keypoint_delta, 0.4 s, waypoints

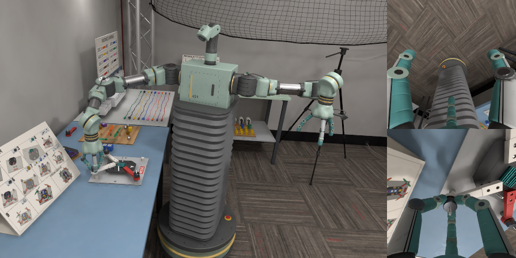R -421 740 1141, 1 100 0, 100 -1 -8, 21, tips 0 -19 146, 13 7 146, -19 11 146. L 589 506 1148, 0 100 0, -20 0 -98, 142, tips 0 82 147, 71 -41 147, -71 -41 147. Base. Camera 810, 3 41 91, 100 -6 0

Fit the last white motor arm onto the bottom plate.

R499509500515500498486500500t500514493i482490489m520489489 L501500500498500500500501500 B500500500
